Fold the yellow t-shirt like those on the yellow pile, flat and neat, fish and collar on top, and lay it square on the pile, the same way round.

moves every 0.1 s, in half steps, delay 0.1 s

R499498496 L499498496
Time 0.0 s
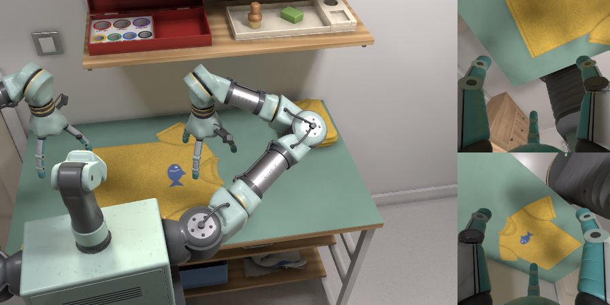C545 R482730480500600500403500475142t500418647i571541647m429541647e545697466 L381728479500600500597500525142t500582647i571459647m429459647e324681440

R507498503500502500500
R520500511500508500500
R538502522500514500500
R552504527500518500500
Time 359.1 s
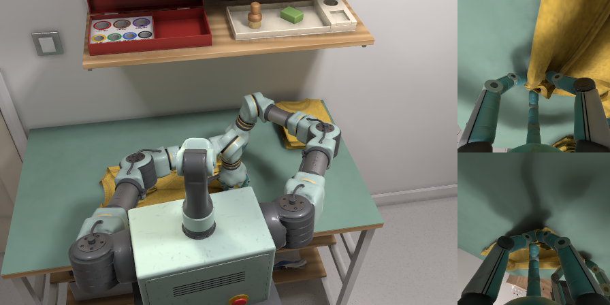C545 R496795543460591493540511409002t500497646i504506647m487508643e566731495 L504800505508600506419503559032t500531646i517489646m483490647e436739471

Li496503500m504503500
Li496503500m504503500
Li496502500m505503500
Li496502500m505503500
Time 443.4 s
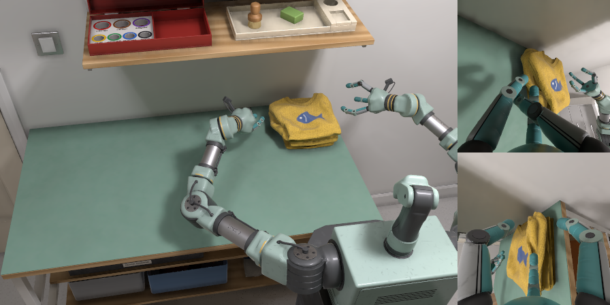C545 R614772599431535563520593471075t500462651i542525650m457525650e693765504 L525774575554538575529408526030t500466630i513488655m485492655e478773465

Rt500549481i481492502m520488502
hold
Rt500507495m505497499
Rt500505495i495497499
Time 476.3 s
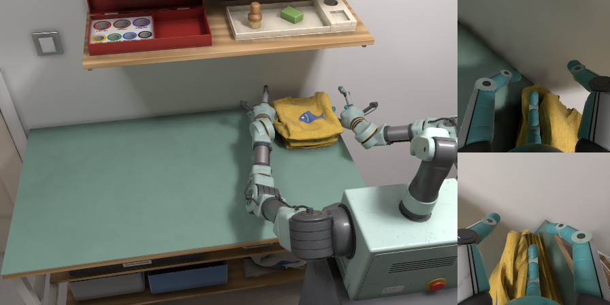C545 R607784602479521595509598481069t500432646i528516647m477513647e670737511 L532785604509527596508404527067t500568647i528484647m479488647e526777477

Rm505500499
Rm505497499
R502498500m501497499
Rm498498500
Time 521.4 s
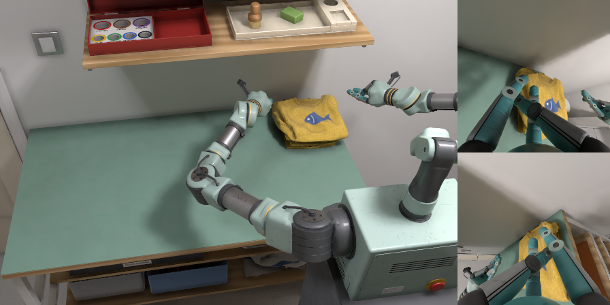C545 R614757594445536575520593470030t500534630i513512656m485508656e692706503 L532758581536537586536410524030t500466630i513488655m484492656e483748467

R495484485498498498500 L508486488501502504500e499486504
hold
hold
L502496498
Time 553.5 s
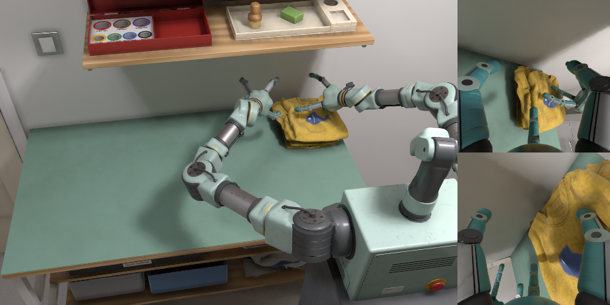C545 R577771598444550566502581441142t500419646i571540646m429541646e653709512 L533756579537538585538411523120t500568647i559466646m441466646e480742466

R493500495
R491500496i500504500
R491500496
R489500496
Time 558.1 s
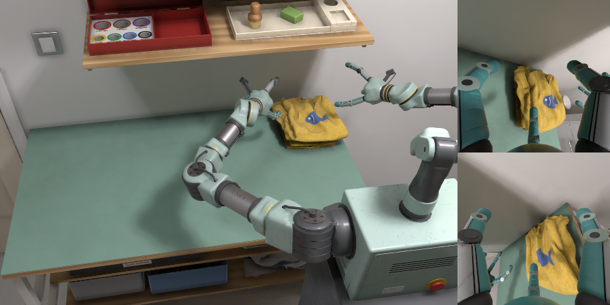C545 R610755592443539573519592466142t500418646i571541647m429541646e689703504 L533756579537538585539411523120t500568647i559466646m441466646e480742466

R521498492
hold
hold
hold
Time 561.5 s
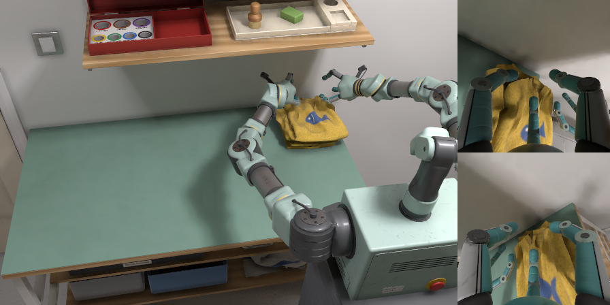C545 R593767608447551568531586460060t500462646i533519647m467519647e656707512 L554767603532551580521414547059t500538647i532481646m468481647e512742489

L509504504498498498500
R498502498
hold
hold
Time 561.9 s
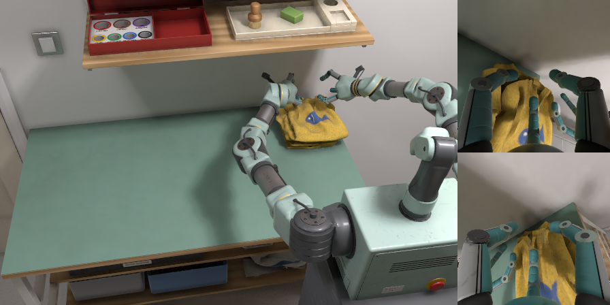C545 R592769610447552567532585459060t500462646i533519647m467519647e653709512 L556769605531552579519415549059t500538647i532481646m468481647e515741490

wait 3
R501498496 L501498496
R501502496 L501502496
R501506496 L501506496
R501508496 L501508494
R503510495 L501510494
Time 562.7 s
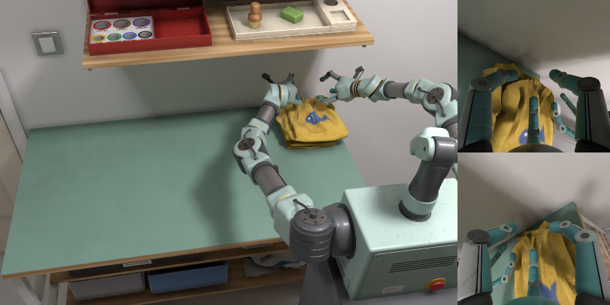C545 R592770610447552567532585459060t500462646i533519647m467519647e653709512 L556770605531552579519415549059t500538647i532481646m468481647e516742490

R503510495 L501510494
R503512493 L501510496
R501510494 L501510496
R501510494 L501510496
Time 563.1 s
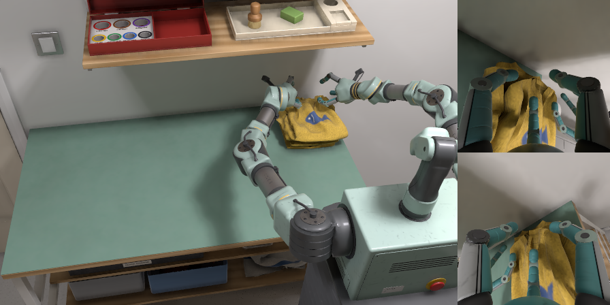C545 R592772609447552567532585459060t500462646i533519647m467519647e653711513 L556772604531552579519415549059t500538647i532481646m468481647e516743490

R501510496 L501510494
R501512496 L501510494
R503512495 L501510494
R503512495 L501512494
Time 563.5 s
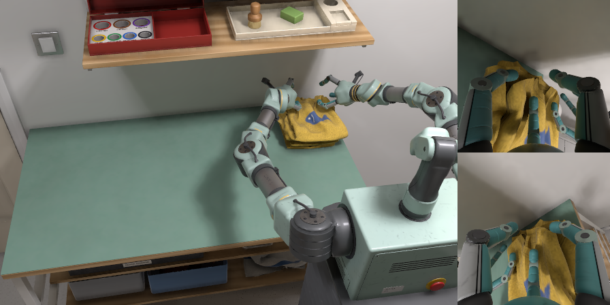C545 R592775609447552567532585459060t500462646i533519647m467519647e654713513 L556775604531552579519415549059t500538647i532481646m468481647e516744490

R503510495 L503510495
R501510494 L503510495
R501510494 L501510496
R501512494 L501510494
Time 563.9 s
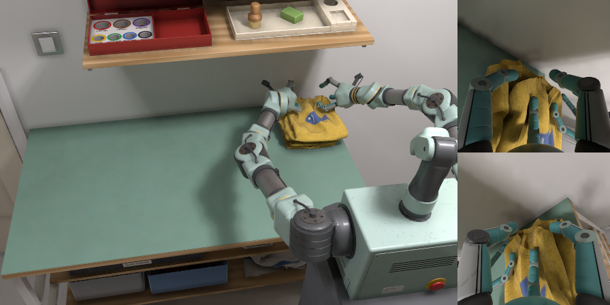C545 R592777609447552567532585459060t500462646i533519647m467519647e654715513 L556777604531552579519415549059t500538647i532481646m468481647e517746490

R501510496 L501510494
R501508496 L503508493
R501506496 L503506493
hold
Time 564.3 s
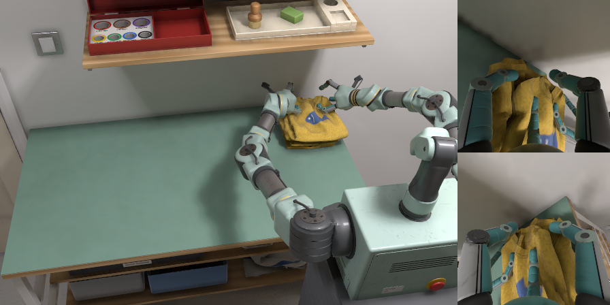C545 R592780609447552567532585459060t500462646i533519647m467519647e654717513 L556780604531552579519415549059t500538647i532481646m468481647e517747489

hold
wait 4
R501498494 L501496494
hold
hold
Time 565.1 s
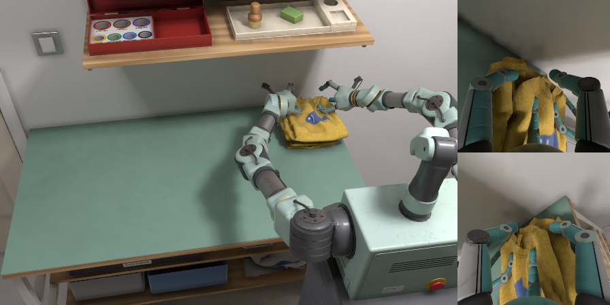C545 R592780609447552567532585459060t500462646i533519647m467519647e655717513 L557780604531552579519415549059t500538647i532481646m468481647e517747489

R501496496
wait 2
R501498496t500502501i497499500m502499500 L499498492t500497500i498501500m502502500
R501500494t500504500i495497500m504498500 L498500490t500495500i496503500m505503500
R503502493t500505500m504498500 L498502490t500495500
R503502493t500505500i495497500m504498500 Lt500495500i496502500m505502500
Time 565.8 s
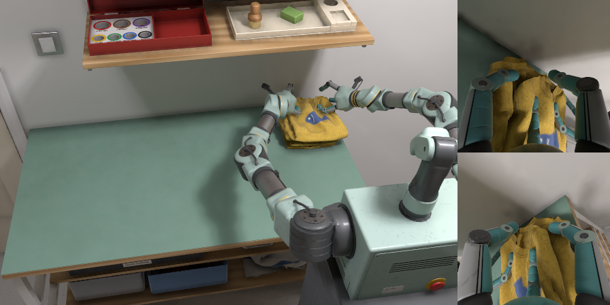C545 R592780608447552567532585459056t500464647i531518647m469518647e655717513 L556780604531552579519415549055t500535647i531482646m469483647e516748489

R503502495t500505500i495497500m504498500 L501500494t500495500i496502500m505503500
Rt500505500i495497500m505498500 L501500494t500495500i496502500m505503500
R503500495t500505500i495497500m505498500 L501500492t500495500i496502500m505503500
R503500493t500505500i495497500m505498500 L499500492t500495500i496502500m505502500
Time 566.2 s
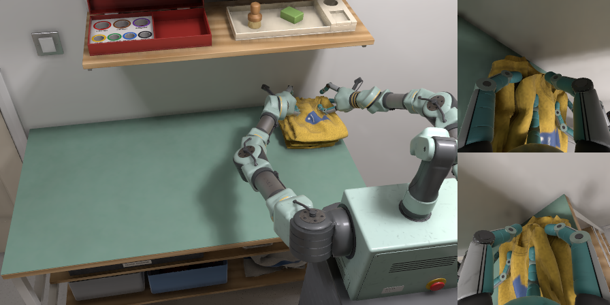C545 R593781608447552567532585459044t500470647i525514647m473515647e655718513 L556781603531552579519415549042t500529647i526485646m475486647e516748489

Rt500505500i495497500m505498500 Lt500495500i496502500m505502500
R501502494t500505500i495497500m505498500 L501500494t500495500i496502500m505502500
Rt500505500i495497500m505498500 L501500494502500500500t500495500i496502500m505503500
R503502495t500505500i495497500m505498500 L501500494t500495500i496503500m505503499
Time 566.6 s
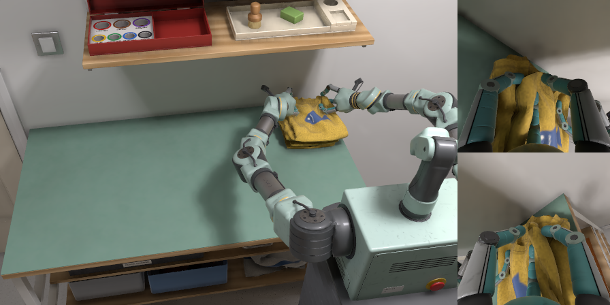C545 R593782607447552567532585459031t500477647i519511647m478512647e656718513 L556781603531552579519415549031t500522647i522487646m480489647e516749488

R503500495t500505500i495497500m505498500 L501500494t500495500i496503500m506503499
Rt500505500i495497500m505498500 L501500494t500495500i496503500m505502500
R501500496t500505500i495497500m505498500 L501502494t500495500i496502500m505502500
R503502495t500505500i494497499m506497499 Lt500495500i496502500m505502500
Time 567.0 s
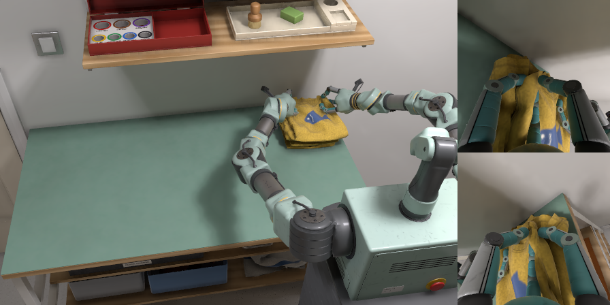C545 R593782607447552567532585459019t500483647i514508647m483509647e657719513 L556782602531551580519414548019t500516647i517490647m486492647e515750488

Rt500505500i494497499m506497499 L499500492t500495500i496502500m505502500
R503502495t500505500i494497499m506498499 L499500492t500495500i496503500m505502500
Rt500505500m505498500 Lt500495500i495503500m505503500
R501500494t500506500i494496499m505498500 Lt500495500i495503500m506503500
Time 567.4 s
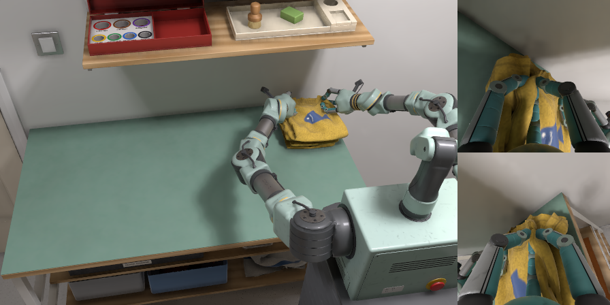C545 R593783607447552567532585459009t500488647i509506648m487506647e657719513 L556783602531551580519414548008t500510647i513493647m490495647e515750488

Rt500507499i493496498m506498499 L501498496t500494499i495503499m506503499
R501498496i497498498m507497499 Lt500493499i494504499m508504498
Rt500503498m508497499 Lt500497499i493504499m504502498
Lt500495498i496502498m505503497
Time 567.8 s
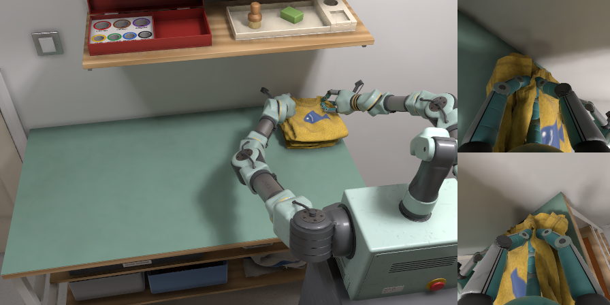C545 R593783607447552567532585459006t500491649i509506649m489504648e657719513 L556783602531551580519414548004t500508649i511494648m492495649e515750487

Rt500505498i494496497m505499497 Lt500485492i484509490m518510489
Rt500515493i482489489m516493489 Lt500476485i474515479m529516478
Rt500524486i471483479m527486479 Lt500470479i466520470m536521468
Rt500528481i465479470m533482471 Li467520471m535521469
Ri466479470
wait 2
R501494496 L499494494
R501490494 L499490494
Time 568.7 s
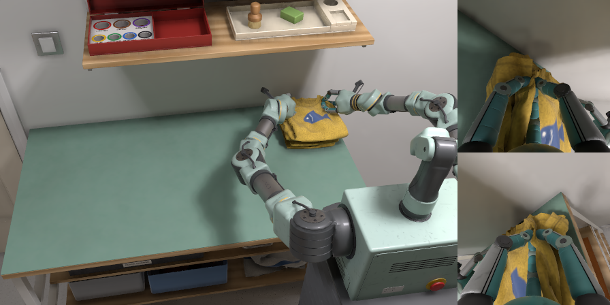C545 R593783607447552567532585459003t500492648i509506648m492504648e657719513 L556783602531551580519414548001t500507648i509494648m493495648e515750487

R501486494 L499486492
R501482492 L498482490
R501478492 L498478488
R503476491 L498476488
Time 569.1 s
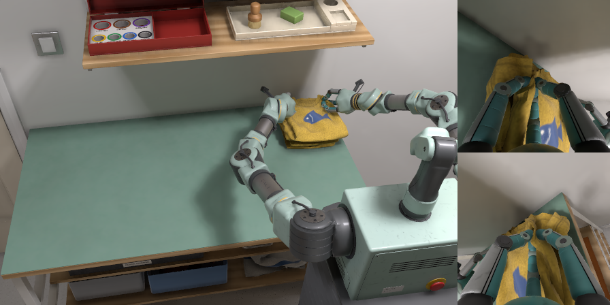C545 R594782606448552567532585459003t500492648i509507648m492504648e658718513 L555781601531552580519414548001t500507648i509494648m493495648e514750487

R502476489 L500474490
R502476489 L498476490
R503474491 L498474490
R503476491 L496476489
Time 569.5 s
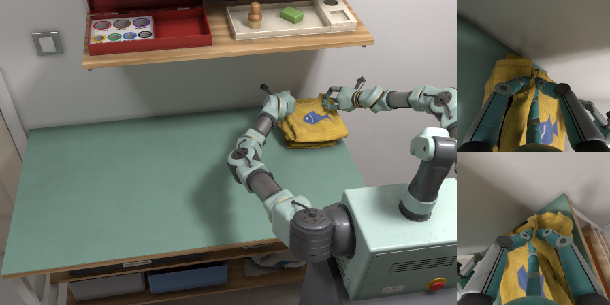C545 R594778605447552567532585459003t500492648i509507648m492504648e659714513 L555778600531551580519414548001t500507648i509494648m493495648e511748487

R503478491 L498476488
R501478492 L498480490
R501482492 L499482492
R501484494 L499486492
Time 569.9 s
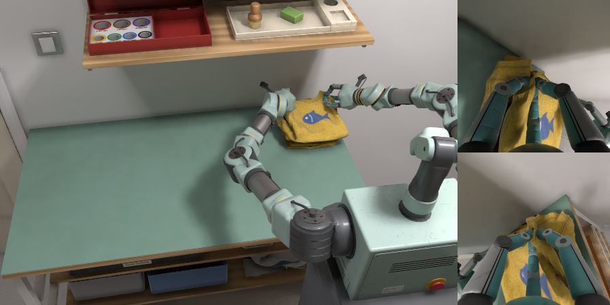C545 R594774604447552567532585459003t500492648i509507648m492504648e660710512 L554774599531551580519414548001t500507648i509494648m493495648e509747486

L499490494
R501494496
hold
L501496496
hold
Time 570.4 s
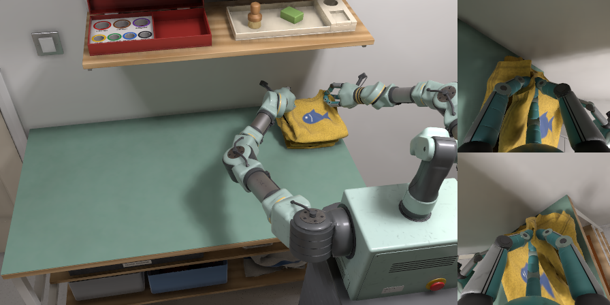C545 R594773604447552567532585459003t500492648i509507648m492504648e660708512 L554773598531551580519414548001t500507648i509494648m493495648e508746486

hold
R501492494 L501492494
R502486489 L500488490
R504480487 L499480486
R503476485 L501476484
R503474483 L501474482
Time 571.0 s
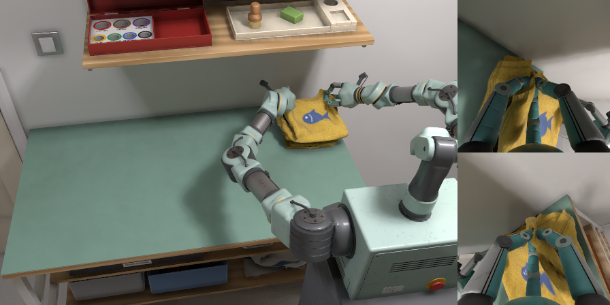C545 R594772603447552567532585459003t500492648i509507648m492504648e661707512 L554772598531551580519414548001t500507648i509494648m493495648e507746486

R503472481 L500472480
R504470479 L500470478
R504468477 L500468478
R504466475 L502468475
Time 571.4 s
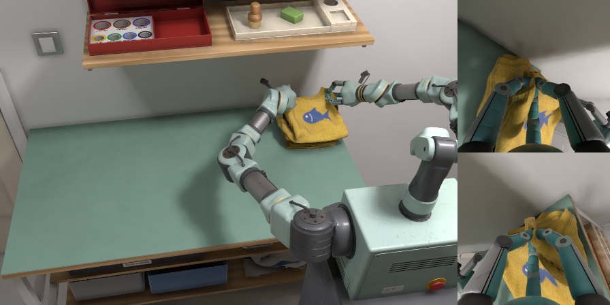C545 R595768601447552567532585459003t500492648i509507648m492504648e662702510 L554768595531551580519414548001t500507648i509494648m493495648e504744485

R505466473 L501468471
R505466471 L501468469
R507466468 L500466467
R504466467 L500466465
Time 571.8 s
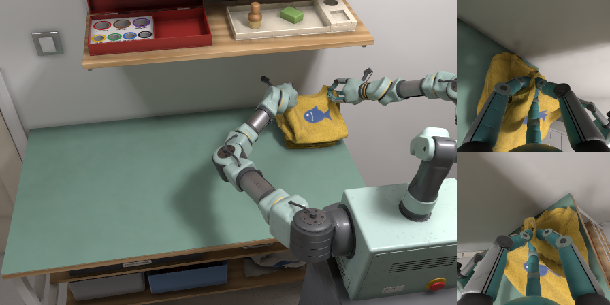C545 R595763596448552567532585459003t500492648i509507648m492504648e665696509 L554763591531551580519414548001t500507648i509494648m493495648e501742483

R506466464 L502464463
R505466462e518474487 L503464461
R507464460e520472486 L503464459498500500500
R508464456e517468483 L502464457
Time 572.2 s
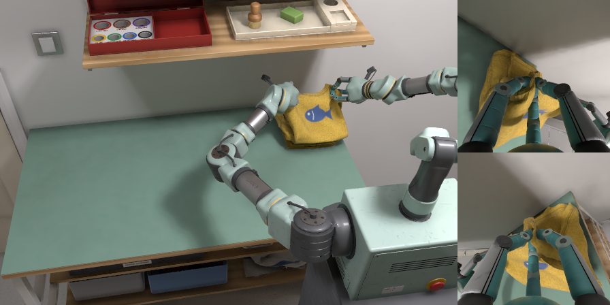C545 R596757591448552567532585459003t500492648i509507648m492504648e668689506 L554757585531551580519414548001t500507648i509494648m493495648e496740481

R508462454e511460480 L502462455496502501500
R508464452498500498500e508458478 L503464451
R507466448495498497500e506456477 L503466449496502503500
R507472446495498497500e506458477 L505470446496502503500
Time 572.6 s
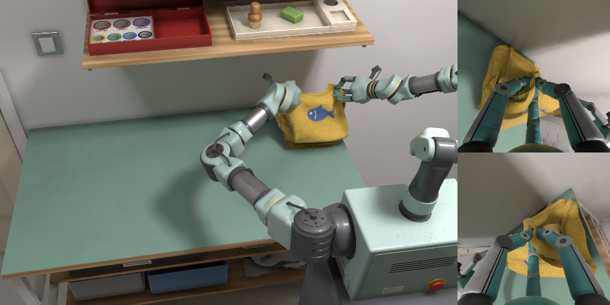C545 R597751583448552567532585459003t500492648i509507648m492504648e671682502 L555751578531553579519415549001t500507648i509494648m493495648e492736479

R508478444495498497500 L504476444494502503500
R508484444496498499500 L506482442494502501500t500471480
R510488441493498497500 L506488440494502501500
R509492439493498497500 L507490438494504501500
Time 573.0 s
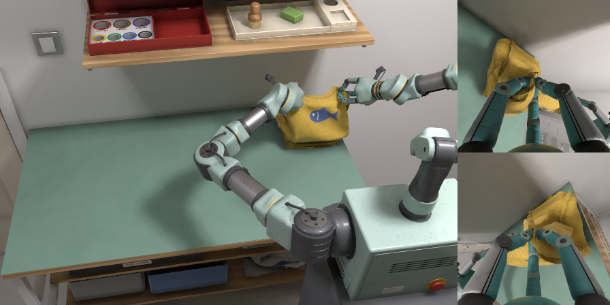C545 R598747574448555565534584457003t500492647i509507648m492504648e674675497 L555747568532555577521417551001t500507648i509494648m493495648e488733476

R509494437493498497500 L507494438492504503500
R511496435493498497500e513478481 L507494436492504503500
R511496435491498496500e515480481 L507496436492504501500
R511498435491496496500 L507496436490506502500
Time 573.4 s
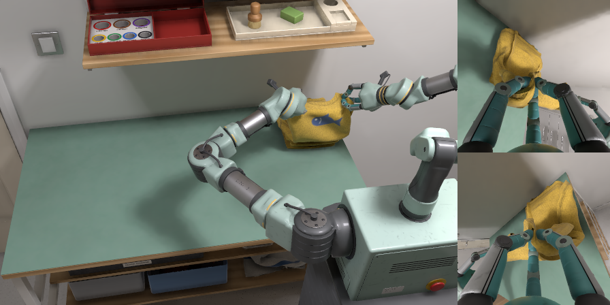C545 R599747564448558563535582454003t500492647i509507648m492504648e676670493 L557747558532558575523419554001t500507648i509494648m493495648e484731473

R509498437491496496500 L507498436490506502500
R509504437491496496500e509484484 L507500438491506504500
R509508439491498496500e508488486 L507508438491506504500
R509516439489498496500e511498494 L507516438491506504500
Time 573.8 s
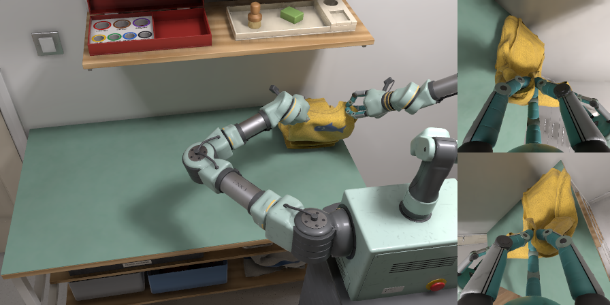C545 R601747553448562558538578451003t500492647i509507648m492504648e679667490 L558747547534562571525422557001t500507648i509494648m493495648e481729470

R507522440489496496500e516508499 L507524438490506502500
R508528442489496496500e519516505 L507528440490506502500
R508532444491496496500e520524511 L506532444488506502500
R507534448491496496500e521528513 L505534448488506502500
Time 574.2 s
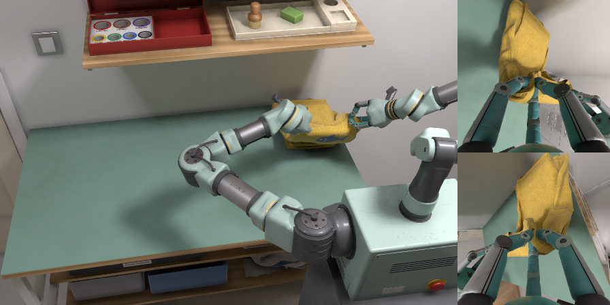C545 R602751543449567554541574447003t500492647i509507648m492504648e683667489 L559750537535566566528425560001t500507648i509494648m493495648e478729467

R508534452491496496500e521534517 L506534452490506502500e490506488
R506536454491496496500e521538517 L506536454490506502500
R507538458491496497500e520542519 L506538456490506502500
R505542459491496497500e522548522 L505542459490506502500
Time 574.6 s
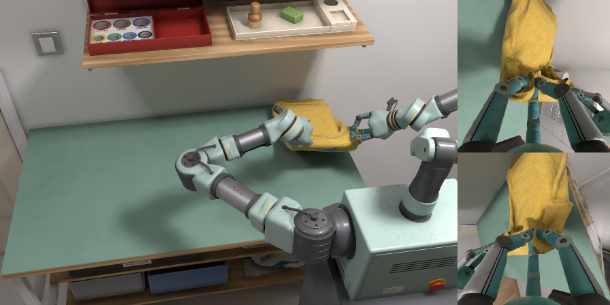C545 R603757534449571549544570444003t500493647i509507648m492504648e687672491 L560757528537570561531429563001t500507648i509494648m493495649e476730464

R505544462491496497500e518550523 L505544460490504502500
R506546464491496496500e519558525 L504546465492504501500
R507546468491496497500e518560523 L504548467492504501500
R505546471491498497500e518566523 L503548469492506501500
